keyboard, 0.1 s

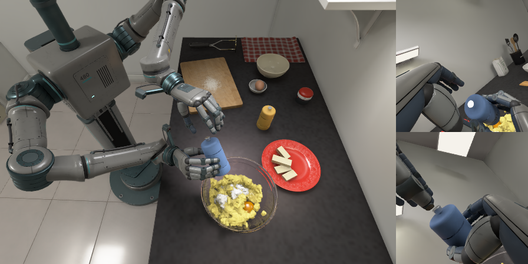R 37 518 265, 99 -10 3, -4 -57 -82, 46, tips 16 15 122, 22 76 123, 4 77 123, -13 77 120, -28 71 108. L 5 448 316, 36 76 -54, -68 61 41, 68, tips 15 -6 122, 21 -89 123, 4 -89 123, -12 -90 120, -28 -90 104. Camera 714, -2 83 56, 100 2 0

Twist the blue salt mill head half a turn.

R> a9 f2 s11 i1 x15 L> a2 r5 w3 k1 q3 j2
